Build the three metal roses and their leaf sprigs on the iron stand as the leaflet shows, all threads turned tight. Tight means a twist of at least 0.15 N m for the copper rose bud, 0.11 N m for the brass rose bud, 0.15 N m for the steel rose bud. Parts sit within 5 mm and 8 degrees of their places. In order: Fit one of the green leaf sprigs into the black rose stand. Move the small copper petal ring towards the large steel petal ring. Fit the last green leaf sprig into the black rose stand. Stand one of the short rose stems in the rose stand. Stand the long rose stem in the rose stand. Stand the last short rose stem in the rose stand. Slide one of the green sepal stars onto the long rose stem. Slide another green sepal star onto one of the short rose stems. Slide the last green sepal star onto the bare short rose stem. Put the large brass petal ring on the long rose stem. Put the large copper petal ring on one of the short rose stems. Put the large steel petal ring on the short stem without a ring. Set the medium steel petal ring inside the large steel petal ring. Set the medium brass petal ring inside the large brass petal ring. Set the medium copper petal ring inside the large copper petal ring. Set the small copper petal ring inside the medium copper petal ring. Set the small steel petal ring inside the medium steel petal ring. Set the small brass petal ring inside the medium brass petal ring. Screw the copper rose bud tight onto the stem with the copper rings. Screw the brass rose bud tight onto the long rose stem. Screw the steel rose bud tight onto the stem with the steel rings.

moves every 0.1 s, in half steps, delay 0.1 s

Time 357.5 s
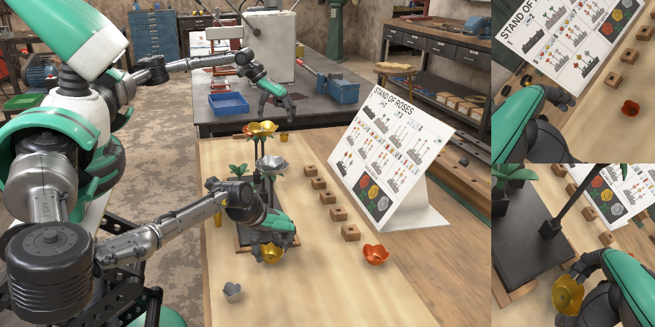C526 R508639423500600500580500561050t515514624i524580625m506578625r490541560l479540554e437579341 L520608558501600499404501529087t515504624i524402625m506402625r490460566l479461560e417572587

R518462504500492500500e513484506
R529458507500490500500e523486511
R541456509500488500500
R551454512500486500500
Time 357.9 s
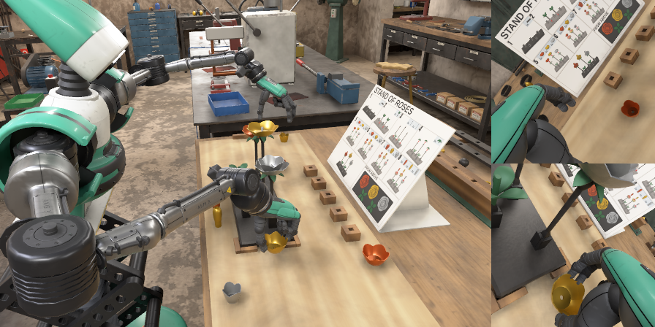C526 R512632424500600500576500565050t515515624i524580625m506578625r490541560l479540554e441577343 L520608558501600499404501529087t515504624i524402625m506402625r490460566l479461560e417572587

R561450515500484500500
R570446520500484500500
R576444524500484500500 L500500500
R577438531500484498500
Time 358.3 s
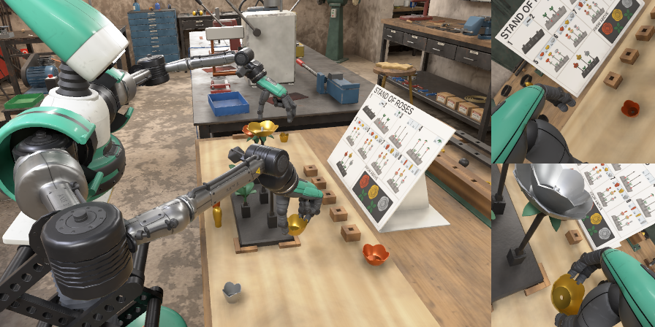C526 R525622428499600500568501573050t515515624i524580625m506578625r490541560l479540554e452576351 L520608558501600499404501529087t515504624i524402625m506402625r490460566l479461560e417572587

R577434535500484498500e562480557
R572428542500484498500e561474565
R563424547500486498500e559472571
R546422553500488498500e551470570
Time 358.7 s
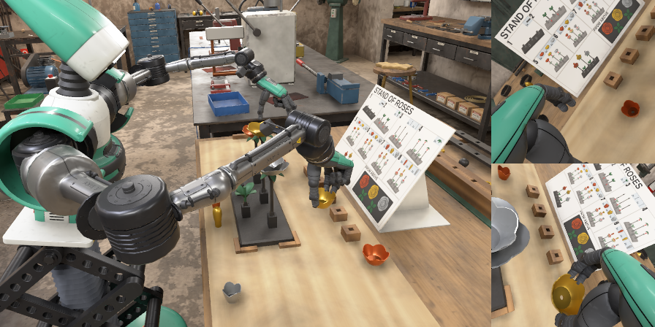C526 R541608436500600500559500581050t515515624i524580625m506578625r490541560l479540554e465571364 L520608558501600499404501529087t515504624i524402625m506402625r490460566l479461560e417572587

R532420556500490498500
R510422559500490498500
R489426561500490500500
R465430563500492500500
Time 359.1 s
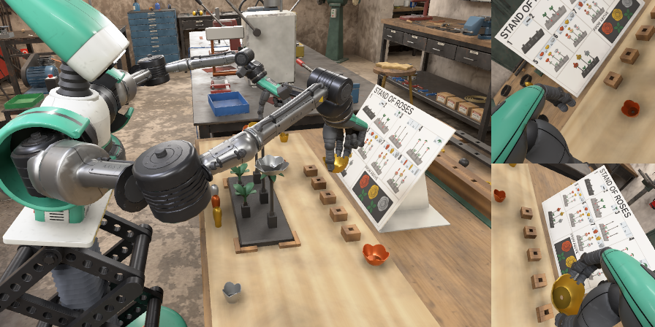C526 R546592448500600500553500585050t515515624i524580625m506578625r490541560l479540554e472565377 L520608558501600499404501529087t515504624i524402625m506402625r490460566l479461560e417572587

R447436563500494498500
R429446559500494498500e498472504
R420454553500494500500e492470497 Le500494500
R416464547
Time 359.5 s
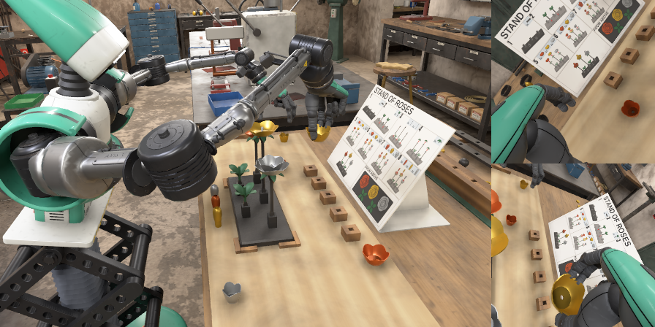C526 R534580460501600499548500588050t515515624i524580625m506578625r490541560l479540554e471559378 L520608558501600499404501529087t515504624i524402625m506402625r490460566l479461560e417572587

R417472543500496500500
R422486536
R430494529
R447508520
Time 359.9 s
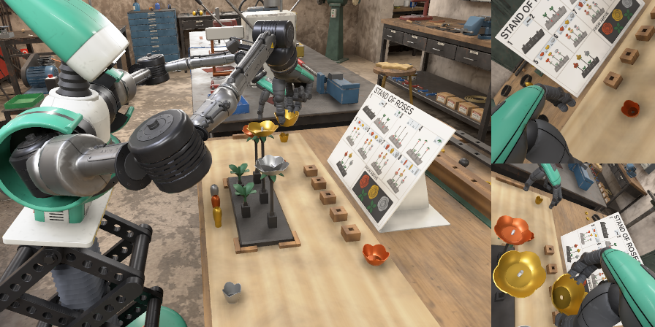C526 R517575468501600499547500588050t515515624i524580625m506578625r490541560l479540554e470556376 L520608558501600499404501529087t515504624i524402625m506402625r490460566l479461560e417571587

R462518514
R479514506
hold
hold
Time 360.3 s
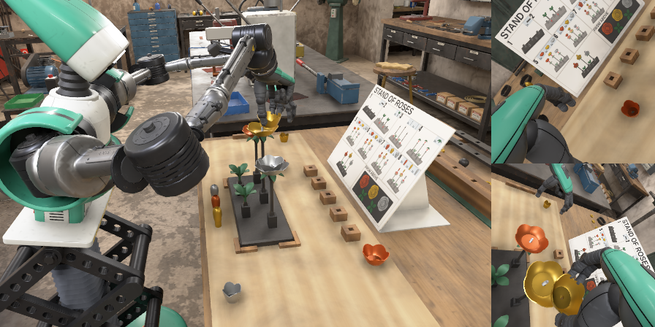C526 R510578470501600499547500588050t515515624i524580625m506578625r490541560l479540554e469557375 L520608558501600499404501529087t515504624i524402625m506402625r490460566l479461560e417571587

R500500500500498502500
hold
hold
R492498513500496498500e501494506
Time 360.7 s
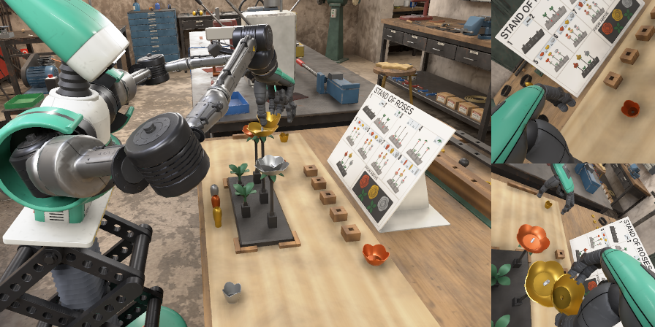C526 R510578470500600499546501589050t515515624i524580625m506578625r490541560l479540554e469557375 L520608558501600499404501529087t515504624i524402625m506402625r490460566l479461560e417571587

R485498525498492498500e504490515
R483500530498492496500e506492517
R485504529498492498500e506496515
R490506521500494498500
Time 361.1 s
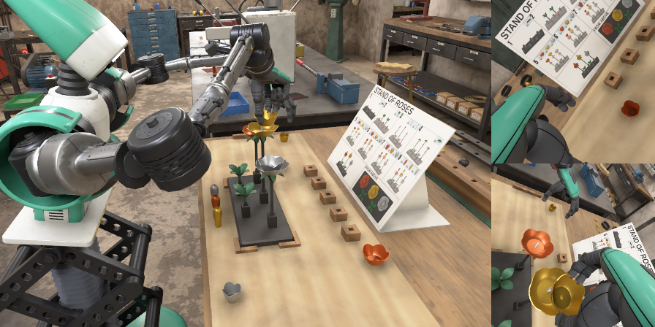C526 R508578475502600499542500591050t515515624i524580625m506578625r490541560l479540554e471556378 L520608558501600499404501529087t515504624i524402625m506402625r490460566l479461560e417571587

R492508513500496498500
R495510506
R496512500
R498514498
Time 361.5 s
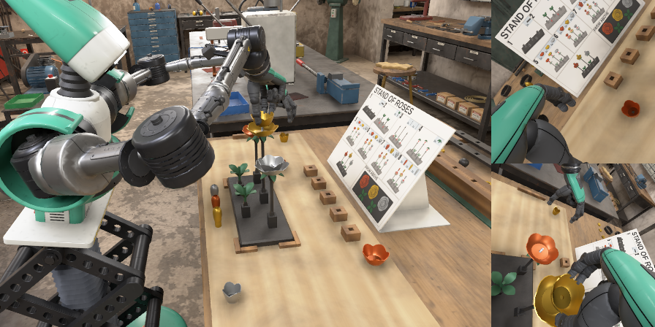C526 R507580478503600498539500592050t515515624i524580625m506578625r490541560l479540554e471557379 L520608558501600499404501529087t515504624i524402625m506402625r490460566l479461560e417571587

R500514500
hold
R500502500
hold
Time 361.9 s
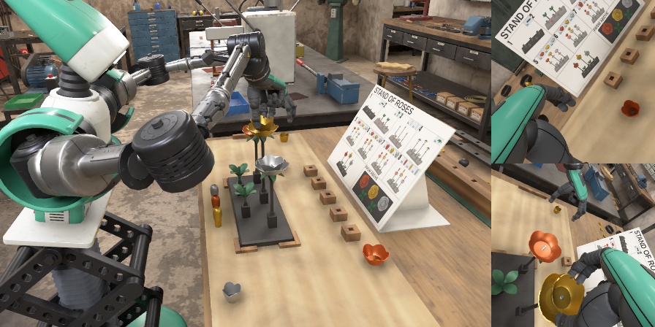C526 R507583477503600498539500592050t515515624i524580625m506578625r490541560l479540554e471557378 L520608558501600499404501529087t515504624i524402625m506402625r490460566l479461560e417571587

hold
R500502500
R500506500
R500506500
R498504500
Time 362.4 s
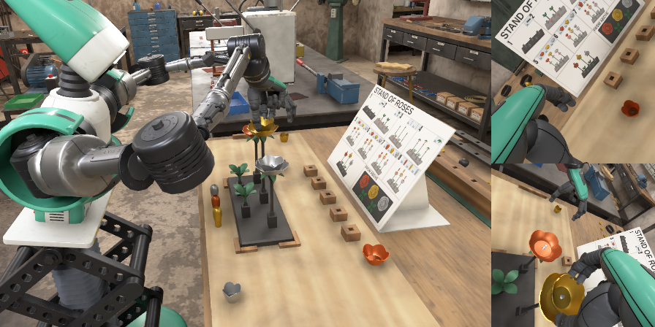C526 R507584477503600498539500592050t515515624i524580625m506578625r490541560l479540554e471558378 L520608558501600499404501529087t515504624i524402625m506402625r490460566l479461560e417571587

R498502500
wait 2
Rt500503500i500499500m500499500
Rt501500500i500500501m500499500
Rt500499500i500501500m500501500
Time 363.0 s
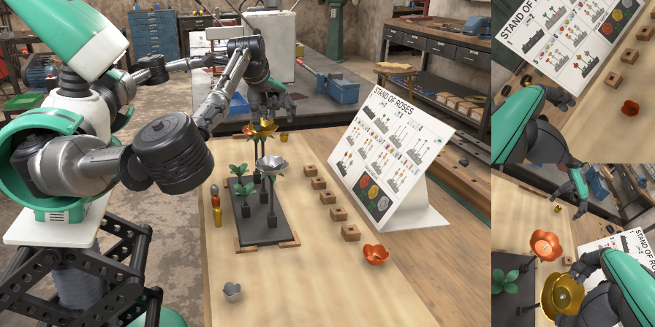C526 R507584477503600499539500592050t515515624i524580625m506579625r490541560l479540554e471558378 L520608558501600499404501529087t515504624i524402625m506402625r490460566l479461560e417571587

Rt500498500i500502500m500502500
Rt500498500i500503500m500503500
Rt500497500i500503500m500503500
Rt500494500i500506500m500505500r500500502l500500502
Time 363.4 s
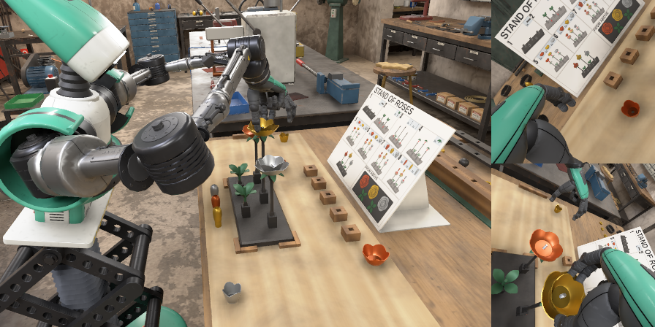C526 R507584478503600499539500592055t516513624i524582626m506581625r490541560l479540554e471558378 L520608558501600499404501529087t515504624i524402625m506402625r490460566l479461560e417571587

Rt500496500i500506500l500499504
R500500500l500499504
Ri500503500r500500502
R500490500i499500500l500500502
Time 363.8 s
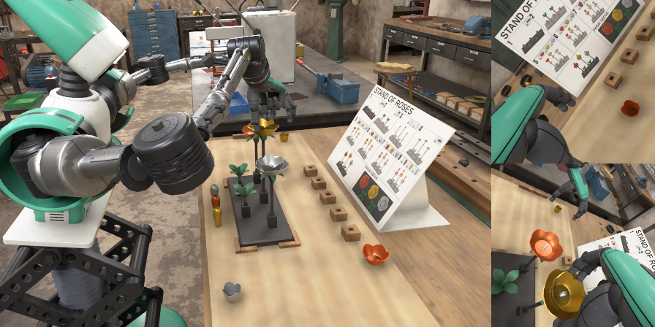C526 R507584477503600499539500592064t515508624i524589626m506585625r490541562l478539558e471558378 L520608558501600499404501529087t515504624i524402625m506402625r490460566l479461560e417571587

R500472500i500498500r500500502
R502458496500502500500i500497500r500500502
R509456489500506502500
R521470476500512500500r500500502
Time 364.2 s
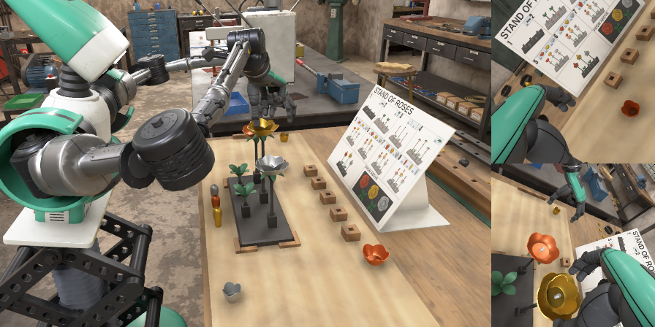C526 R507578477503600499540500592064t516508624i524587626m506586625r491541564l478539559e471556379 L520608558501600499404501529087t515504624i524402625m506402625r490460566l479461560e417571587

R534488464500516500500i500499500
R548508451500520500500e490502479
R559526440500524502500e485508468
R566538433500528500500
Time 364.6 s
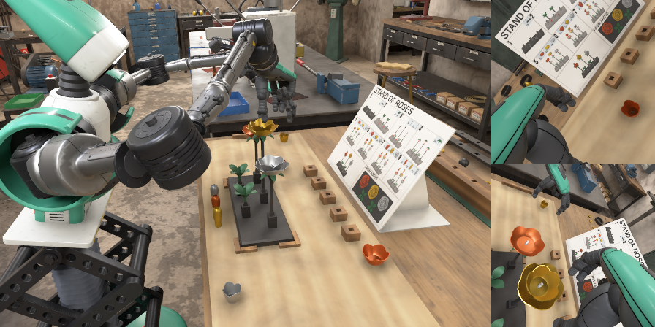C526 R515577469502600498551500586063t516508624i524586626m506586625r491541566l478539559e469556375 L520608558501600499404501529087t515504624i524402625m506402625r490460566l479461560e417571587

R568548429500528500500
R568552429500530500500
R568554431502530500500
R566556433500530500500
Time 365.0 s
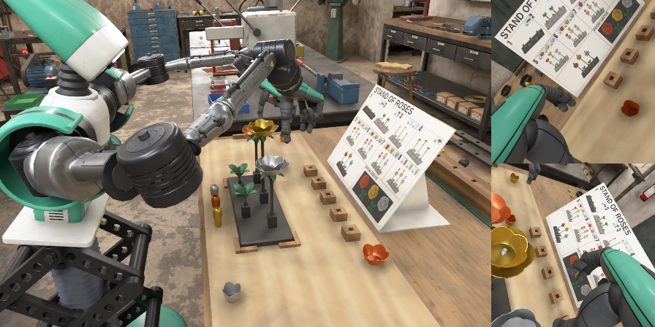C526 R529587455501600498568501573063t516508624i524586626m506586625r491541566l478539559e467561369 L520608558501600499404501529087t515504624i524402625m506402625r490460566l479461560e417571587

R566558433500530500500
R564560435500530500500e495520487
R564564435500530500500e495516489
R564564435500530500500
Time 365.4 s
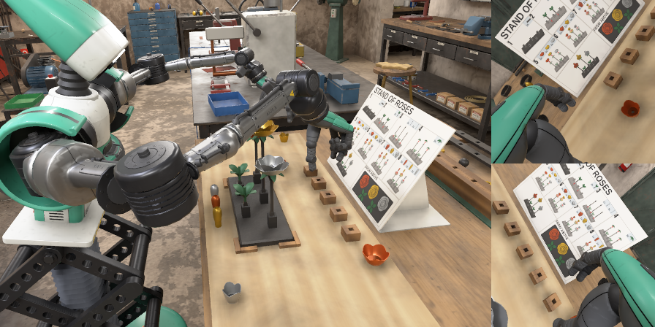C526 R543599441500600499582501557063t516508624i524586626m506586625r491541566l478539559e466566366 L520608558501600499404501529087t515504624i524402625m506402625r490460566l479461560e417571587

R561564436500530498500
R559568438500530498500
R557570442502528498500
R552570449502526500500
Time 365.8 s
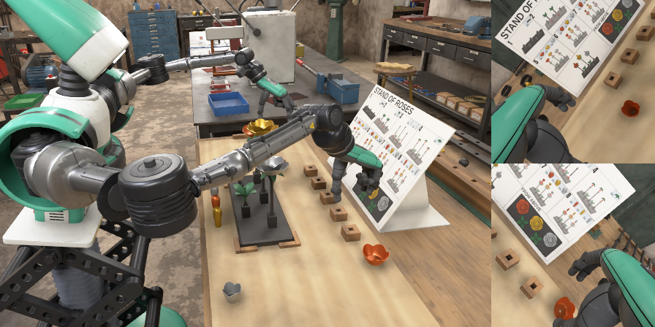C526 R556613428500600499592500539063t516508624i524586626m506586625r491541566l478539559e467571367 L520608558501600499404501529087t515504624i524402625m506402625r490460566l479461560e417571587

R541566458500524500500
R529558471500520498500e509514511
R518548482500516498500
R509532491500510498500
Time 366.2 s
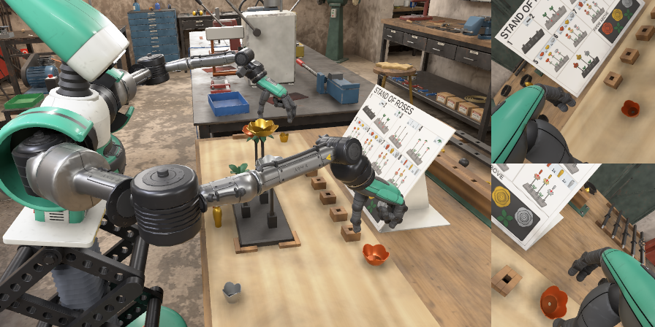C526 R564627421500600500597500524063t516508624i524586626m506586625r491541566l478539559e469574369 L520608558501600499404501529087t515504624i524402625m506402625r490460566l479461560e417571587

R502516496
R500504500498502500500
hold
R500498502500500500500
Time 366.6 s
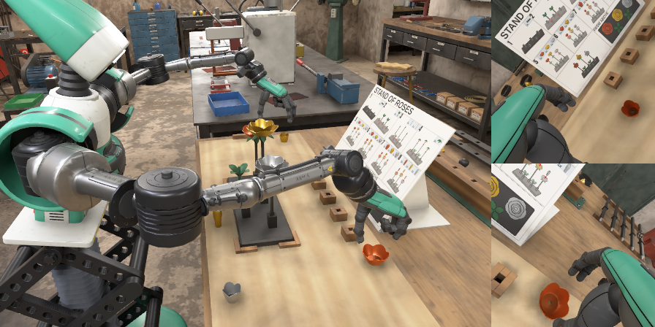C526 R565630420500600499598500520063t516508624i524586626m506586625r491541566l478539559e469575370 L520608558501600499404501529087t515504624i524402625m506402625r490460566l479461560e417571587

R500504500t499499500i500501500m500501500
R500518500500496500500
R500530500
R500534500t500499500
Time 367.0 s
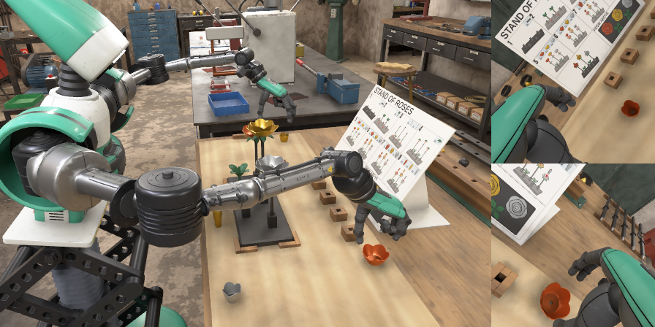C526 R565632420500600500598500522064t515507624i524586626m506586625r491541566l478539559e469577370 L520608558501600499404501529087t515504624i524402625m506402625r490460566l479461560e417571587

R500532500
R498528500
R498524500
R500518500
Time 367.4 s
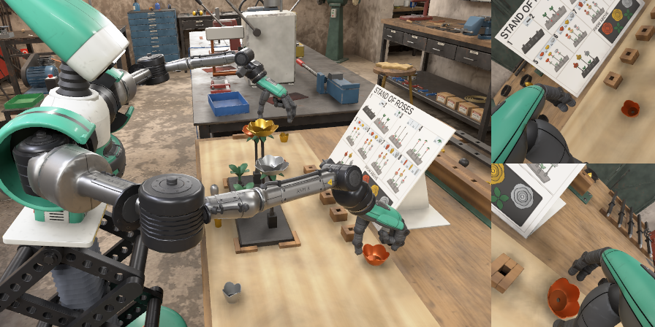C526 R565639420500600499598500522065t515507624i524587626m506586625r491541566l478539559e469579370 L520608558501600499404501529087t515504624i524402625m506402625r490460566l479461560e417571587

R500512500
hold
hold
hold
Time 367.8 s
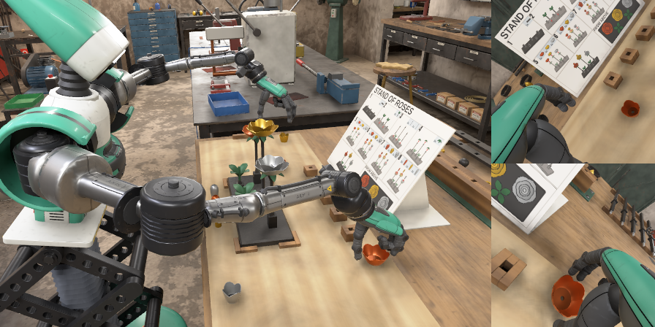C526 R565641420500600500598500522065t515507624i524587626m506586625r491541566l478539559e469580370 L520608558501600499404501529087t515504624i524402625m506402625r490460566l479461560e417571587

Rt500505500i500495500m500495500
hold
Ri500495500m500495500
Rt500504500i500495500m500496500
Rt500504500
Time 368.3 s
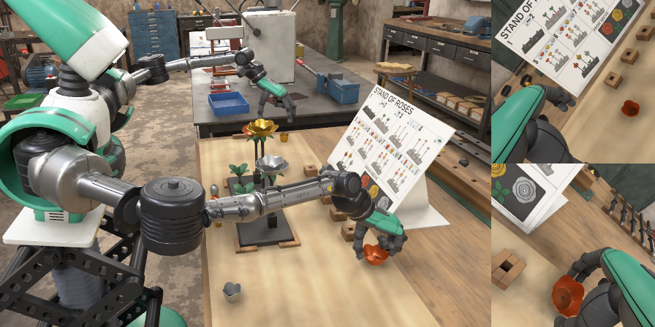C526 R565641420500600500598500522053t515512625i524580626m506580625r491541566l478539559e469580370 L520608558501600499404501529087t515504624i524402625m506402625r490460566l479461560e417571587

Rt500502500i500499500m500499500
Rt500505500i500499500m500499500r499500497l501500498
hold
Rt500506499i499496499m500497499r500500497l501500497
Rm500496499r500500497
R500494500l500500498
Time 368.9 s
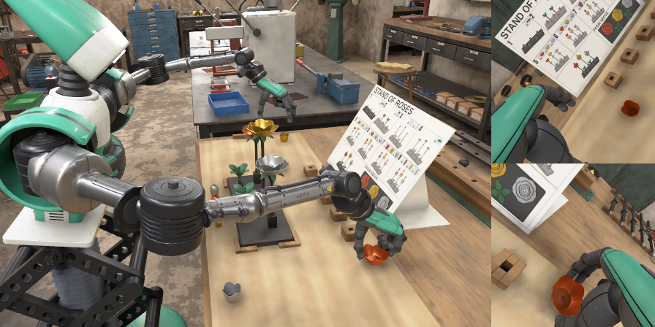C526 R565641420500600500598500522052t515513624i524579625m506579625r490541563l479539557e469580370 L520608558501600499404501529087t515504624i524402625m506402625r490460566l479461560e417571587

R500484500t501506500i500497500r500501497l500500498
R501472508l500501498
R502468518500504500500
R504468533500508500500
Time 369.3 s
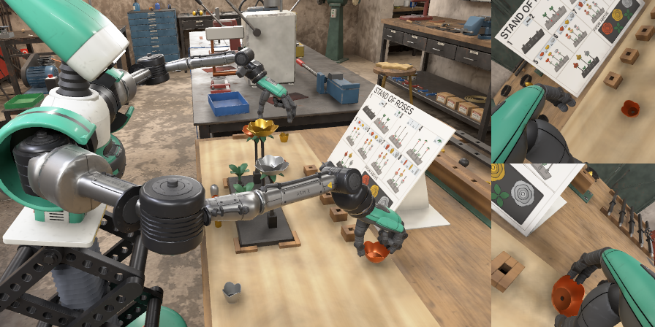C526 R565637421500600500598500522051t515513624i524579625m506579625r490541560l479540554e470578371 L520608558501600499404501529087t515504624i524402625m506402625r490460566l479461560e417571587

R505466543500510500500e515480526
R506464553500510500500e518478534
R503462561500512500500e520480540
R500460570500512500500e521480547
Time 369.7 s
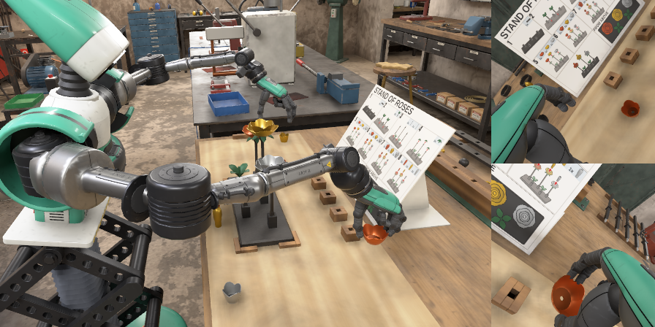C526 R566631430500600500599500515051t515513624i524579625m506579625r490541559l479541554e473575378 L520608558501600499404501529087t515504624i524402625m506402625r490460566l479461560e417571587

R497456578500514500500e520478553
R491454585500514500500e520478557
R486448589500514500500e517476560
R480448590500512500500e512470560
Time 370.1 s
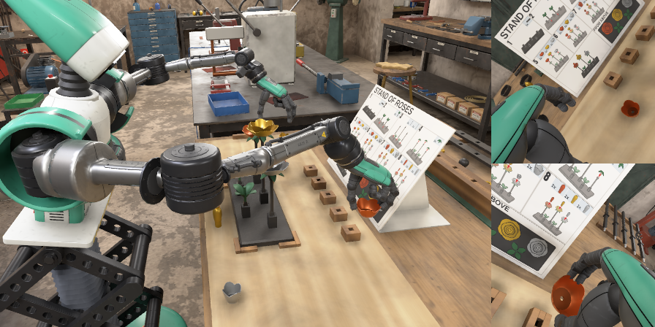C526 R565622447500600500600500505051t515513624i524579625m506579625r490541559l479541554e477570389 L520608558501600499404501529087t515504624i524402625m506402625r490460566l479461560e417571587

R472446589500512500500e511470562
R464448587500512500500
R459450584500512500500
R455448582500510500500
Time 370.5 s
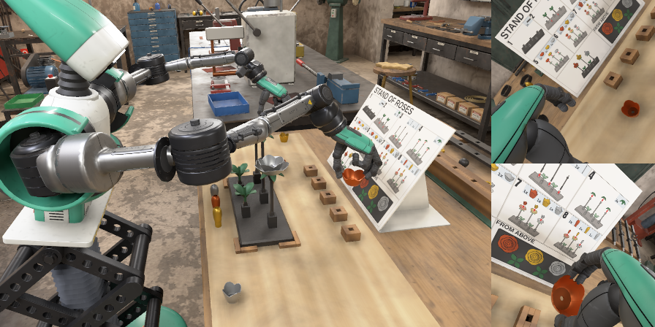C526 R559611465500600500600500496051t515513624i524579625m506579625r490541559l479541554e478564401 L520608558501600499404501529087t515504624i524402625m506402625r490460566l479461560e417571587

R447448579498510500500
R440450574498508500500e493466544
R434450571500506500500
R428452565500506500500t499506500
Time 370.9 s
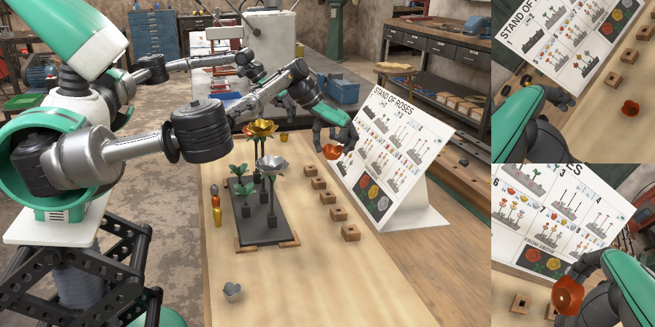C526 R547601481501600499599499489051t515513624i524579625m506579625r490541559l479541554e477558410 L520608558501600499404501529087t515504624i524402625m506402625r490460566l479461560e417571587

R421456560500506502500
R418460553500506502500
R416464547e489470523
R415470539500502500500
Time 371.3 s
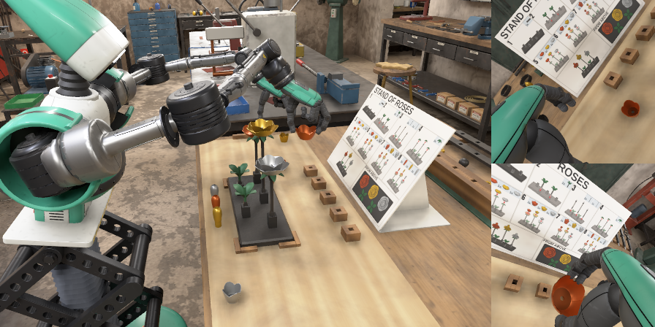C526 R531592492501600500599499485051t514513625i524579625m506579625r490541559l479541554e476553416 L520608558501600499404501529087t515504624i524402625m506402625r490460566l479461560e417571587

R418476529500502500500
R425482524500502502500
R432490519
R442502514
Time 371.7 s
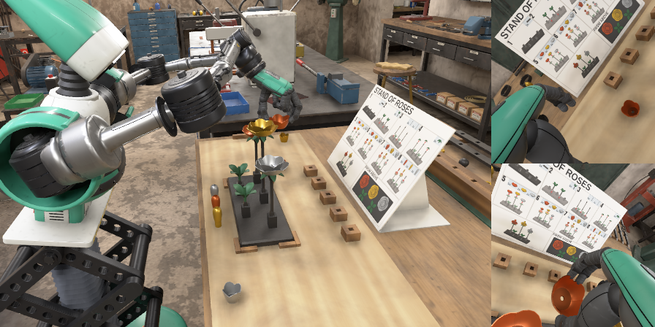C526 R515587498501600500599499483051t514513625i524579625m506579625r490541559l479541554e474549418 L520608558501600499404501529087t515504624i524402625m506402625r490460566l479461560e417571587

R457514509
R473516505
R488510501
hold
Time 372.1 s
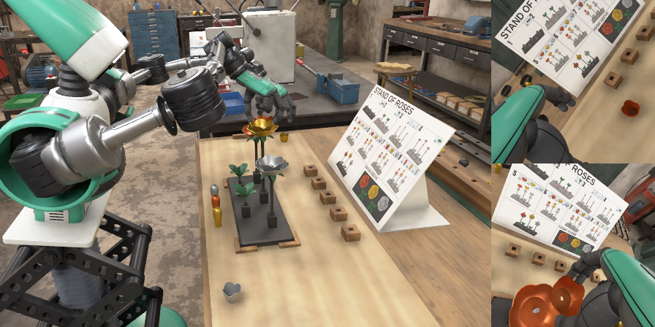C526 R507590500501600500599499483051t514513625i524579625m506579625r490541559l479541554e474550418 L520608558501600499404501529087t515504624i524402625m506402625r490460566l479461560e417571587

hold
Rt501506499
R495500506
R488500517502498500500
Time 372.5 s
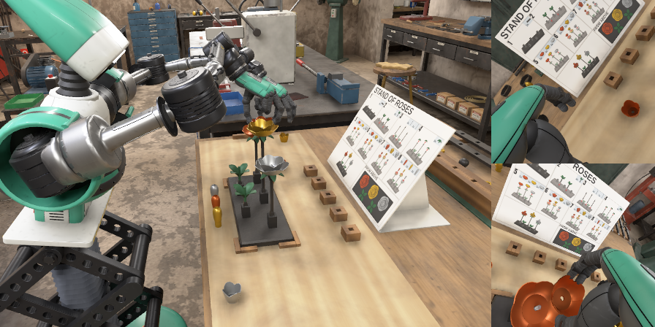C526 R506590500500600500599500483051t515513624i524579625m506579625r490541559l479541554e474550419 L520608558501600499404501529087t515504624i524402625m506402625r490460566l479461560e417571587

R481500524504496500500e496496514
R481500526504496500500e494492513
R484500520504498500500e496496514
R488504515
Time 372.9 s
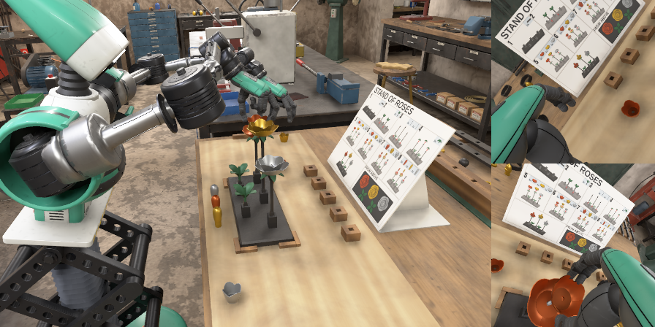C526 R503590505500600502599500486051t515513624i524579625m506579625r490541559l479541554e474549421 L520608558501600499404501529087t515504624i524402625m506402625r490460566l479461560e417571587

R493508509502498500500
R498512504
R500514500
R500512498
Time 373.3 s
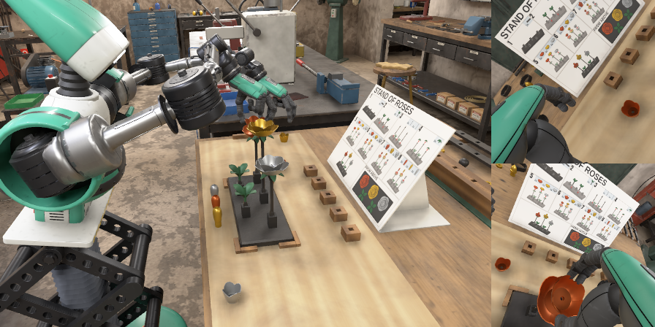C526 R502593506500600503599501486051t515513624i524579625m506579625r490541559l479541554e474551422 L520608558501600499404501529087t515504624i524402625m506402625r490460566l479461560e417571587

R500510498
hold
hold
R498498500
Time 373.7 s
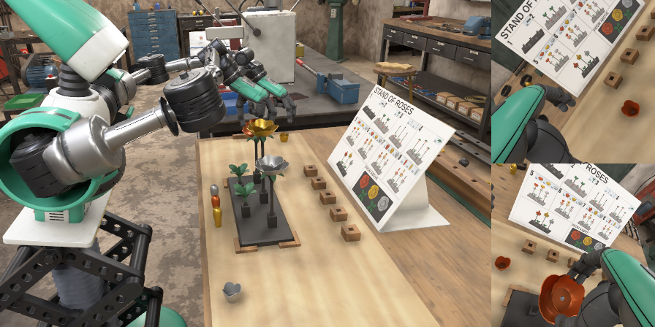C526 R502594506500600503599501486051t515513624i524579625m506579625r490541559l479541554e474552422 L520608558501600499404501529087t515504624i524402625m506402625r490460566l479461560e417571587

hold
R498500500
R500504500
R500506500
R500506500
hold
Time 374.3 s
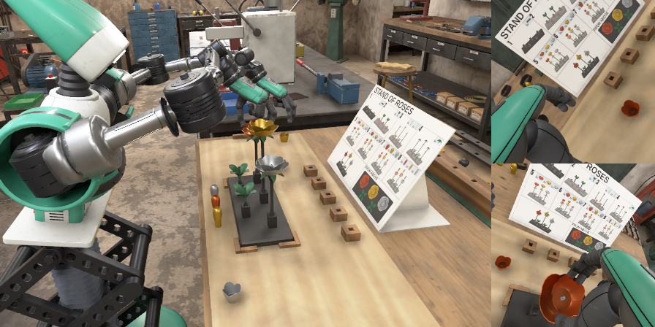C526 R502595506500600503599501486051t515513624i524579625m506579625r490541559l479541554e474552422 L520608558501600499404501529087t515504624i524402625m506402625r490460566l479461560e417571587

R500502500
hold
hold
hold
Rt500503500i500498500m500499500 L502516480500508500500t500494500i500506500m500506500
